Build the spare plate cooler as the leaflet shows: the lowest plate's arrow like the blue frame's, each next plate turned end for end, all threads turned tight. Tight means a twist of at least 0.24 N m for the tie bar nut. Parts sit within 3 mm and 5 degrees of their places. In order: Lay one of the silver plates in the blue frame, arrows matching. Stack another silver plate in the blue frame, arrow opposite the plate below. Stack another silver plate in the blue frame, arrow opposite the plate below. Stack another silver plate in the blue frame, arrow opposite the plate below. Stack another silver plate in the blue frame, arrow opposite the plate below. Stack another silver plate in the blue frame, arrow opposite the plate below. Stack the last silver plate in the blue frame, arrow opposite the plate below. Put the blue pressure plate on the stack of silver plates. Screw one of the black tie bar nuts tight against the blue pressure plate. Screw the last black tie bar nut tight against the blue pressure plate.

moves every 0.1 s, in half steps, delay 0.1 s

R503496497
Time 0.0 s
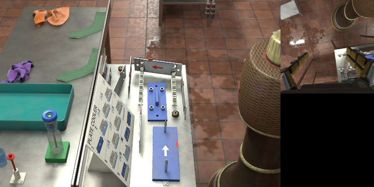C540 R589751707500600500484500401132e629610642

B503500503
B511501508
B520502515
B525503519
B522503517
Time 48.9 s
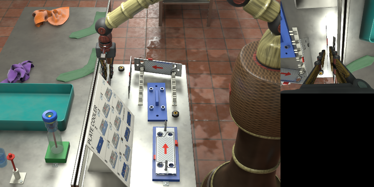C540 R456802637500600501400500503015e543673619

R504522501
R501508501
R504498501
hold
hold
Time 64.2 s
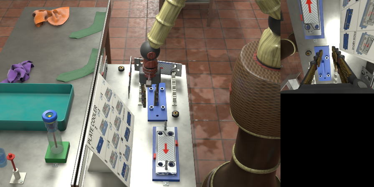C540 R505794586500600499400500504026e560635593

R456498639
R456498639
R458500638
R458498640
R456498639
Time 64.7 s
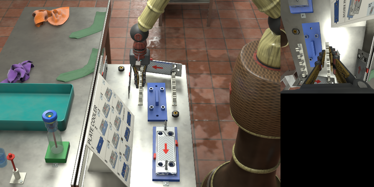C540 R494795620500600499400500504014e556641613

R458498638
R460502632
R466504609
R475510579
R486506543
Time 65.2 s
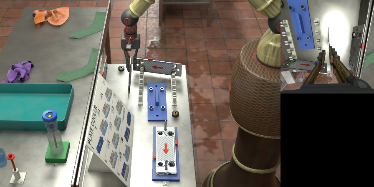C540 R484796651500600499400500504014e554650630

R496502516
hold
hold
hold
hold
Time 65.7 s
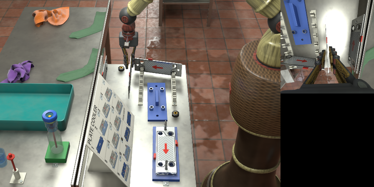C540 R483796655500600500400500504014e554652631

hold
hold
hold
R504496496
hold
R504496496500498500500
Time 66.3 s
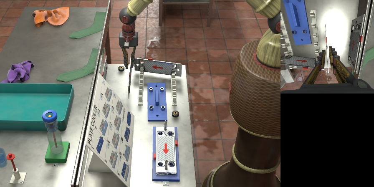C540 R483797655500600500400500504014e554651630

hold
hold
hold
R501514499
R503530500
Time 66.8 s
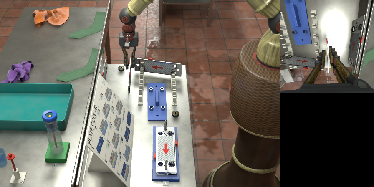C540 R483797655500600500400500503014e553652630

R504542499
R500536500500500500486
R501524499
hold
R503496500
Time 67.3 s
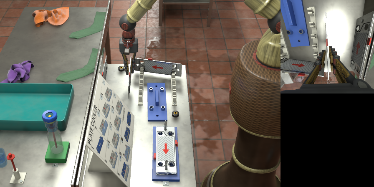C540 R483806655500600500400500503010e551658631

hold
hold
hold
hold
hold
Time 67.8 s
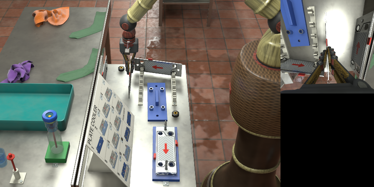C540 R483805655500600500400500503004e551658631

R501470499
R501438499
R501396499
R507378490
R521386459500494497500
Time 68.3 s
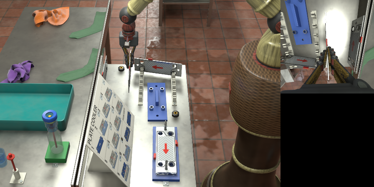C540 R483789654499600500400499503004e556646629

R537414422500484492500
R551456391503464483500
R551484379504442473500
R553506384508426466500
R547508395512420465500
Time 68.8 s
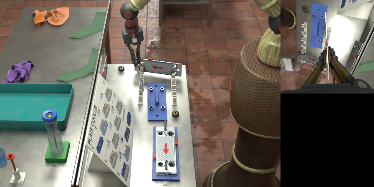C540 R494779630514599506407516468004e559636613

R549508402519416466500
R547508406522414469500
R549508408527414473500
R547508409531416477500
R544508409535416484500
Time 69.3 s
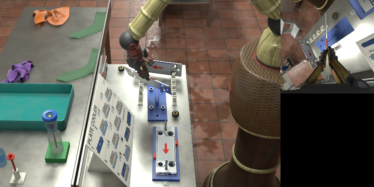C540 R505782606522588542458547423004e557639586

R542508409537416488500
R540506410537416494500
R540506410537416500500
R540508410537416505500
R539506409537416511500
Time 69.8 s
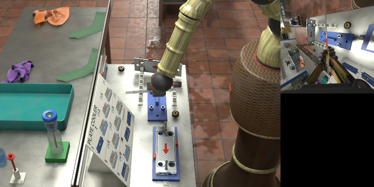C540 R514784582481568571515574434004e568642555

R539508409536418515500
R537506408533418521500
R537508408529416525500
R536508406526416531500
R539510401520416534500
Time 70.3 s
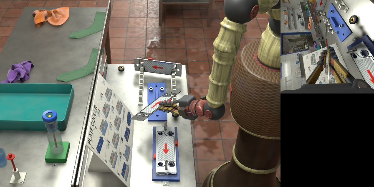C540 R524787557423539551532592477004e584655530

R541514395516418535500
R547526389510430530500
R547536392504446524500
R535544419502468516500
R521548453500486508500
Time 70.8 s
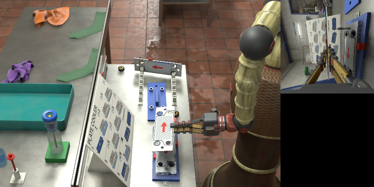C540 R535795531401516505516599498004e596680515

R507534484500496503500
hold
R500498506
hold
hold
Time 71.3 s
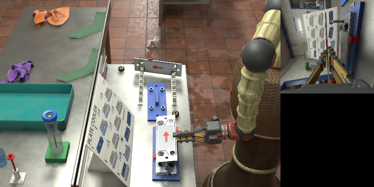C540 R535800529401515503515599499004e597686514

hold
hold
hold
R501496504
R501496507
hold
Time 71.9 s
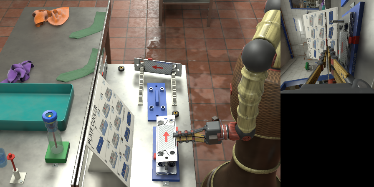C540 R535800529401515504515599499004e596686514

hold
hold
R503510500500500500500
R503524500500500497500
R501532501501500496500
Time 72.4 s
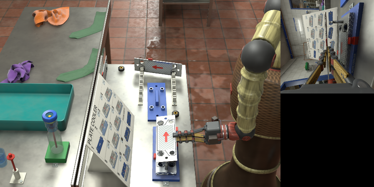C540 R535802529401516504516599499004e596688514

R501534501
R501540501499500496500
R503546503499500493510
R501532501500500494506
R503512503500500497500
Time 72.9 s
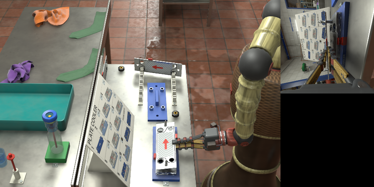C540 R535813529402520504520598499004e595695513

hold
R503496503
hold
hold
hold
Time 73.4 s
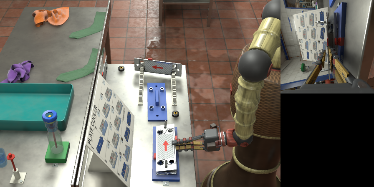C540 R535813529402521504521598499012e595695513

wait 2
R504494501500500483500
R507492501498500467500
R506488500497500455500
R507494504498500451500
R503496503498500448500
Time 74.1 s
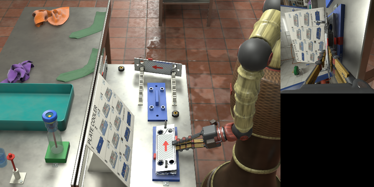C540 R536812529409542503542591498012e592676518

R503502503498500448500
R503504500497500449500
R507498504497500452503
R504466521498502465500
R499434547500510480500
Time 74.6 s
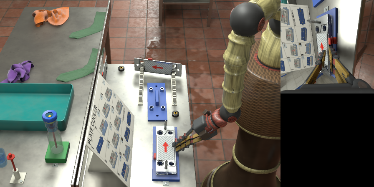C540 R536813530434575502575566496012e585654533

R494428586498534484500
R490440613497560483500
R488462618493580482500
R490478605491590480500
R494488589489596483500
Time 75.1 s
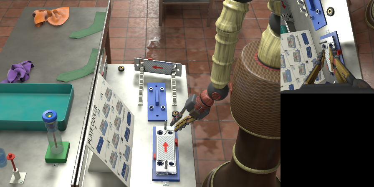C540 R534799552452585522576553461015e580637549

R497490581487598485500
R498490579486598489500
R497488581484598490500
R497490583483598495500
R495490582482596496500
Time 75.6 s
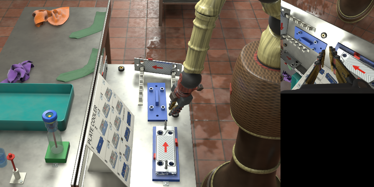C540 R532797572489593535525537411015e569632564

R495490579482596499500
R494488578482596502500
R495490576483596506500
R495490576485596510500
R494488578486596511500
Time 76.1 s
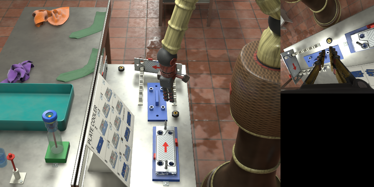C540 R530795592511598518448521417015e563630588

R492488579489596514500
R492488579492594514500
R492490576493594516500
R491488578497596514500
R492488579500596514500
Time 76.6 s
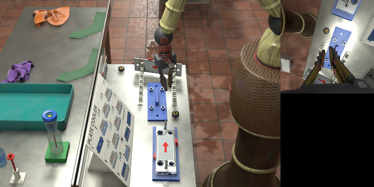C540 R528793612506600501402506482015e566627608

R491488581503596511500
R492488579503596506500
R491490581503596503500
R491490581501596501500
R491488581501596501500
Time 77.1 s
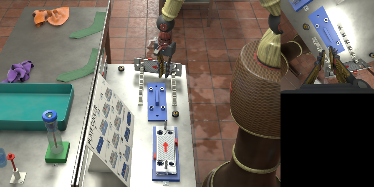C540 R525791632500600500421500562015e569627621

R492488579501596499500
R491488584501598499500
R491490592501596499500
R487494610501588501500
R486504618501576501500
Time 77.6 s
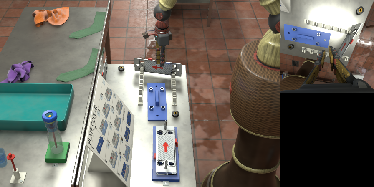C540 R523789654500600499493501600015e572630634

R488520598503550500500
R494534564503524500500
R499526527
R501510504
hold
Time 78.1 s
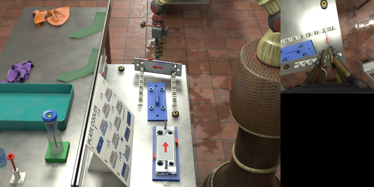C540 R520795672500600500524500597015e570636643

Re484506504
R501496499500500500500
hold
hold
R501514496
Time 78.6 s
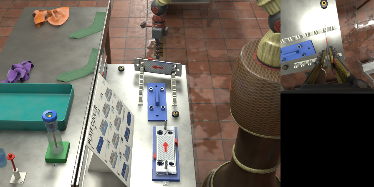C540 R520795672500600500523500597015e570636643

R501530496
R501540496
R500534497500500500485
R503522497
R501508499
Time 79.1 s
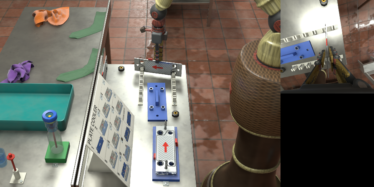C540 R520803672501600500523500597015e566643645

hold
hold
hold
hold
hold
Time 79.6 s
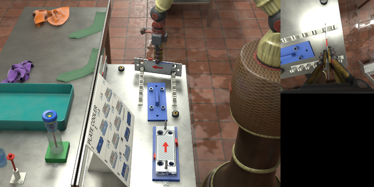C540 R520803672500600500523500597005e566643645

hold
hold
hold
R503496494
hold
R503496494
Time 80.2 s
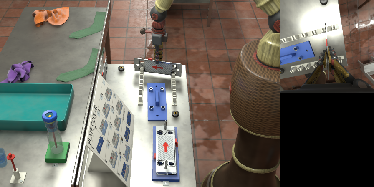C540 R520803672500600500524500597004e566643645

hold
hold
R503468494
R503434491
R503392480499496501500
R507378459497492503500
